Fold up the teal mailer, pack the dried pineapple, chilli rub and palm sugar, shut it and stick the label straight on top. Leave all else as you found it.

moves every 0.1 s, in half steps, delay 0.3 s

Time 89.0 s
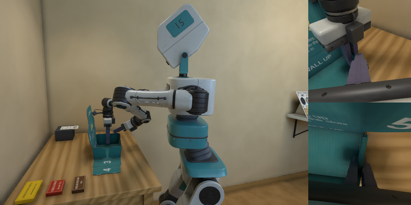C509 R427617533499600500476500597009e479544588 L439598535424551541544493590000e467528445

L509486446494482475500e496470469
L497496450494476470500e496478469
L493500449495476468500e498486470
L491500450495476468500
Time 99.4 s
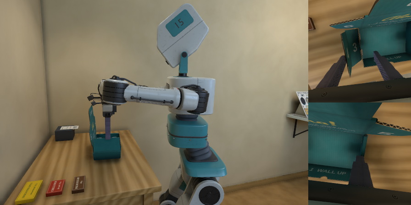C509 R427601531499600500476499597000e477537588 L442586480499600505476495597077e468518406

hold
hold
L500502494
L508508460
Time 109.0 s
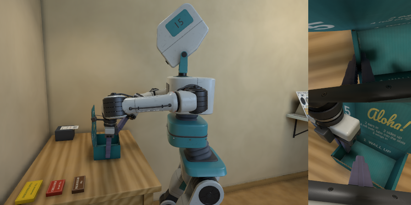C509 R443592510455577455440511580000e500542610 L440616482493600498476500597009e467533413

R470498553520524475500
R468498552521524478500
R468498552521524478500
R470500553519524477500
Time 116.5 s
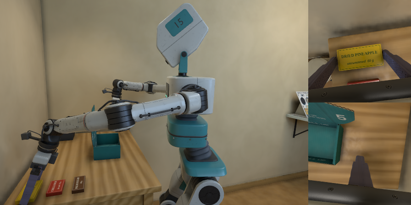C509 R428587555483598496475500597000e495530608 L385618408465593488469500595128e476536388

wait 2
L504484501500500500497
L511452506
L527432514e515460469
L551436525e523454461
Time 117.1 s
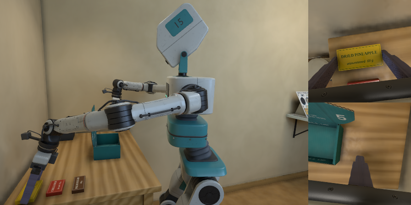C509 R428587555483598496475500597000e495530608 L385618408465593488469500595119e476535388

Re500504500 L573452533498500499496
L586468540500502500509
L595482543
L596484546501502498500
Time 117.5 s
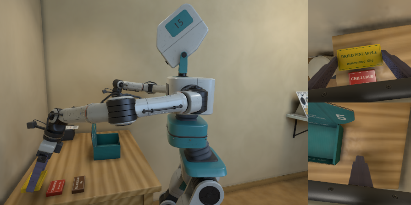C509 R428587555483598496475500597000e495531608 L395604413464593488469500595119e481527380

L598486546e521484478
L598488546
L598488546
L596488546501502498500
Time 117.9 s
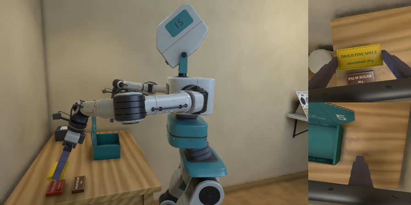C509 R428587555483598496475500597000e495531608 L413600421464592489470500595119e487525372

L592488553
L586488561e482490519
L570490577e458488544
L546492591499502497500e442490572
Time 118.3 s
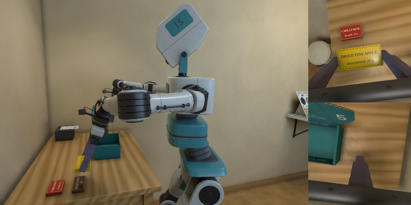C509 R428587555483598496475500597000e495531608 L436597433464593489471500596119e489524371

L520496603
L496500605500502500500
L480496608502502501500
L476500606
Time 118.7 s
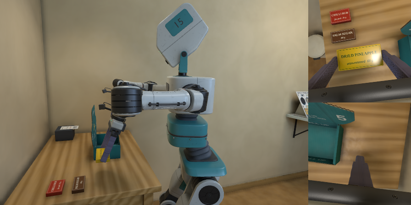C509 R429587555483598496475499597000e495532608 L447595448464593489472501596119e477522385

L474500606502502501500e467504597
L472500605e475502597
L472500605502504501500e483500598
L472500605
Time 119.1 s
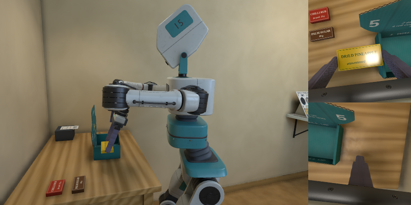C509 R428587555483598496475499597000e495531608 L443595471465593489472501596119e468523407

L470498604
L473498603
R500500500 L479500580501502503500
L488500538
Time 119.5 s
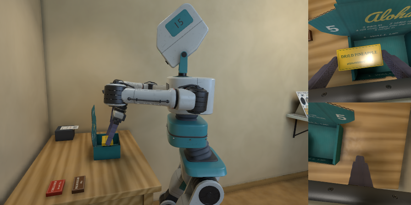C509 R428587555483598496475499597000e495531608 L437595494465593489474501596119e465524430

hold
hold
hold
L500500500
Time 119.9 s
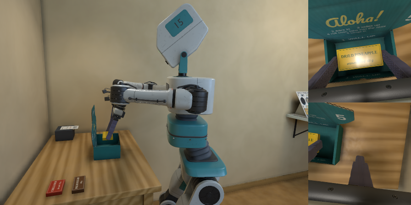C509 R428587555483598496475500597000e495531608 L434595508464593490474501597119e466525440

L500506500
L500538500e499514502
L500572500e502532507
Re500504500 L500582500e502540505
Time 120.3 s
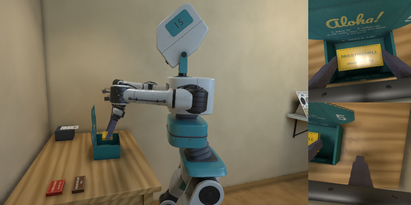C509 R428587555483598496475500597000e495531608 L433595507464593490475500597119e466525440

L500572500
L500556500
L500540500
L502524501
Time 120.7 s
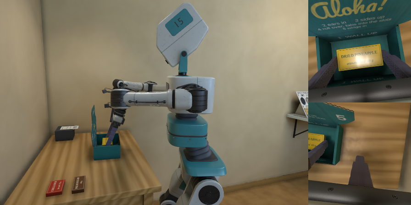C509 R428587555483598496475500597000e495531608 L433611507464593490474501597119e467533441

hold
L500500500
hold
L500500500500500500510
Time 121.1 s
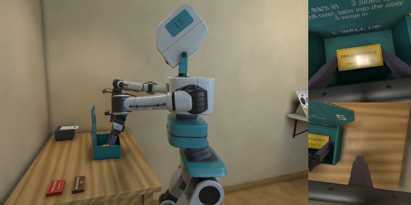C509 R428587555483598496475500597000e495531608 L433617507464593490475500597119e467536442

hold
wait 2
L500494500
L500464500
L501430496
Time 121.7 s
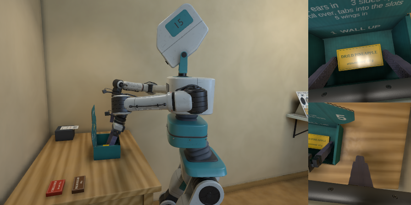C509 R428587555483598496475500597000e495531608 L433617507464593490475500597128e467536442

L504414482e493450474
L509420465e491448461
Re498498499 L514440439499500497500e492460435
L522464416499498496500e495476413
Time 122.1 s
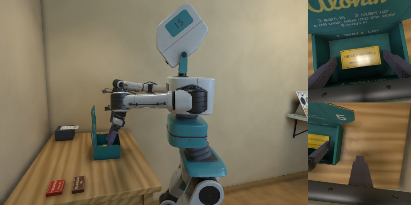C509 R428587555483598496475500597000e495531608 L434605506464593491475500597128e466530439

L525482403501498496500e501482403
L527494397501498496500
L528500395500498494500
L525502396
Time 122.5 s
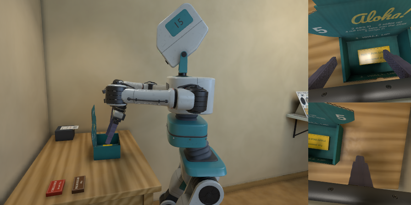C509 R428587555483598496475500597000e495531608 L438595490465593491474499597128e465523421

L527504397499498496500
L528502395499498496500e539494404
L526502394499498496500
L519502396500498494500
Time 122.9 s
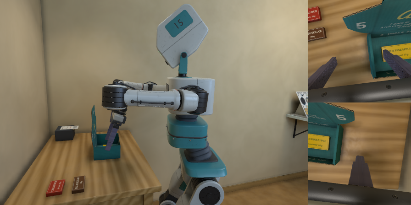C509 R428587555483598496475500597000e495531608 L444595467467594492473499596128e471523398

L497508399
L473512405499498496500
L446518421499498496500
L423520436499498496500e517502483
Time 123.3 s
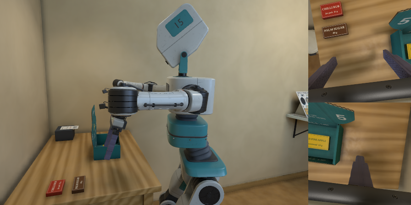C509 R428587555483598496475500597000e495531608 L447596445470595492473499596128e483523377

L410522448499498496500
L406522453
L408522456501498498500
L405522457501498498500
